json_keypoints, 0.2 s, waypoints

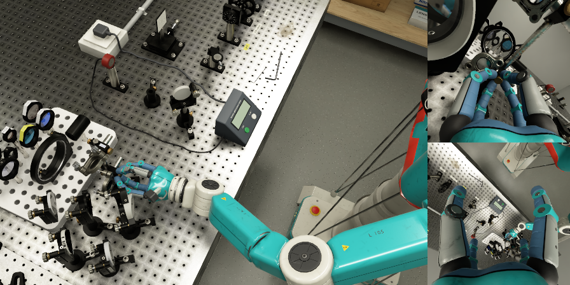R 419 -5 504, 0 0 -100, 0 100 0, 126, tips 0 -73 123, 72 0 123, 0 72 123, -72 0 123. L 719 419 94, 99 16 -5, 6 -9 99, 13, tips 0 13 123, 13 0 124, 0 -14 123, -13 0 124. Camera 385 696 963, 18 -46 -87, -90 -43 4
{"right": {"points": [419.4, -4.9, 624.5, 419.1, -77.8, 504.4, 419.5, 68.3, 504.6], "thumb": [0.0, -72.5, 123.2], "index": [72.4, 0.0, 123.3], "middle": [0.0, 72.4, 123.3], "ring": [-72.4, 0.0, 123.3]}, "left": {"points": [600.3, 399.4, 99.2, 719.6, 417.5, 110.0, 717.6, 420.4, 77.0], "thumb": [0.0, 12.7, 123.2], "index": [13.3, 0.0, 123.6], "middle": [0.0, -13.9, 123.2], "ring": [-13.3, 0.0, 123.5]}}

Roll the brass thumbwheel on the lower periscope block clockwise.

{"right": {"points": [419.5, -4.8, 624.4, 419.3, -77.7, 504.3, 419.7, 68.4, 504.5]}, "left": {"points": [600.5, 399.4, 99.2, 719.4, 418.1, 103.4, 718.2, 419.9, 83.6], "thumb": [0.0, -1.4, 113.6], "index": [-8.9, 0.0, 108.5], "middle": [0.0, 7.3, 109.2], "ring": [8.9, 0.0, 108.4]}}
